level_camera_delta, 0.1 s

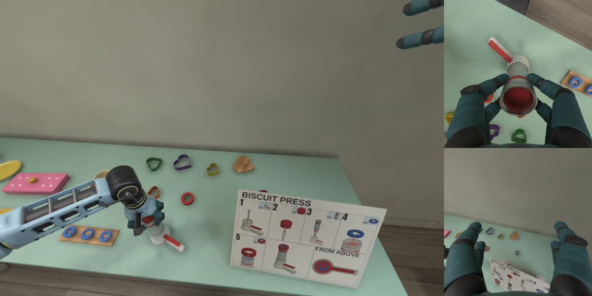R 299 47 268, -24 50 83, 97 9 22, 112, tips 19 -66 131, 19 66 131, -19 66 131, -19 -66 131. L -243 584 239, 0 100 0, -95 0 -30, 27, tips 20 21 130, 19 -22 131, -19 -21 130, -19 22 130. Base. Head 0 45. Camera 731, 0 71 71, 100 0 0

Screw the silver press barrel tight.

R500500500 L500500500500504500484t499477491i500536481m500534481r500465481 B500500500 E499500
